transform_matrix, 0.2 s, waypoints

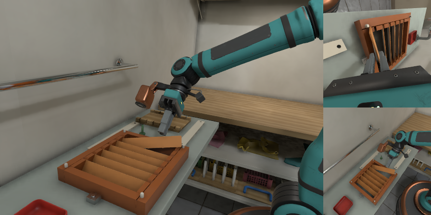R 456 191 71, -8 65 -76, -20 74 65, 14. Camera 96 704 345, 56 -77 -30, -80 -60 6
matrix: -0.976 -0.200 -0.082 0.456 -0.205 0.736 0.646 0.191 -0.068 0.647 -0.759 0.071; gripper: 0.014

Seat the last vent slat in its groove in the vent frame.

matrix: -0.976 -0.199 -0.090 0.449 -0.210 0.733 0.648 0.197 -0.063 0.651 -0.757 0.061
